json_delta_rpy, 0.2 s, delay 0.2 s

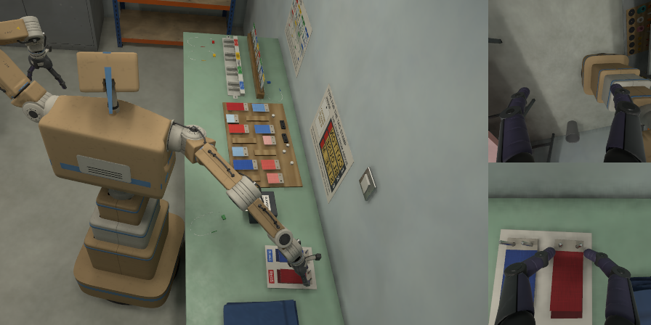R -230 -821 41, 5 -49 -87, -98 -18 4, 46, tips 0 -31 146, 0 31 146. L 288 412 235, 0 0 -100, 0 -100 0, 126, tips 0 75 146, 0 -74 147. Base. Camera -915 -454 1528, 62 -2 -79, 16 -98 15

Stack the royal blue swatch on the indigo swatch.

{"right": {"position": {"x": 20.7, "y": 11.7, "z": 33.9}, "rotation": {"roll": 0.5, "pitch": 0.2, "yaw": 0.4}}}
